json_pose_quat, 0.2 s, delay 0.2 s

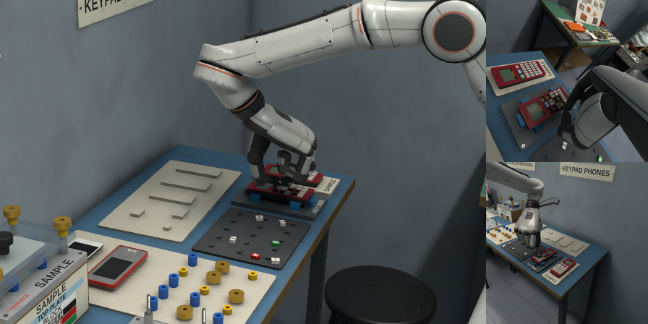R 597 -48 54, 4 -5 -100, -79 -61 0, 0, tips 25 53 155, 27 78 157, 9 63 91, -14 60 81, -31 59 74. Base. Camera 42 1292 705, 40 -83 -38, -89 -45 5
{"arm": {"position": [0.597, -0.048, 0.054], "rotation": [0.015, 0.896, -0.443, 0.031], "gripper": 0.000, "thumb": [0.025, 0.053, 0.155], "index": [0.027, 0.078, 0.157], "middle": [0.009, 0.063, 0.091], "ring": [-0.014, 0.060, 0.081], "little": [-0.031, 0.059, 0.074]}, "base": [0.000, 0.000, 0.000]}

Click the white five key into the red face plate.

{"arm": {"position": [0.593, -0.076, 0.048], "rotation": [0.021, 0.771, -0.636, 0.031], "thumb": [0.026, 0.058, 0.152], "index": [0.027, 0.075, 0.156]}}
